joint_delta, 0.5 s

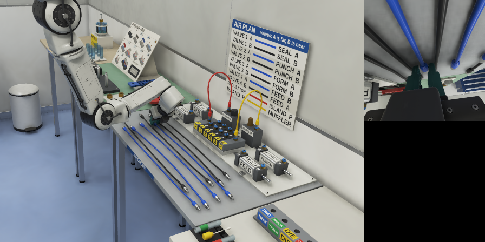R joints 17 13 -15 88 43 -84 112, 840 51 869, 25 62 -74, -93 37 0, 17. Torso joints 606. Base. Camera -377 -982 1615, 73 53 -42, 61 -79 5

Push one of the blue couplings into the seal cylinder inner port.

R499498501502498503504483 B500500500
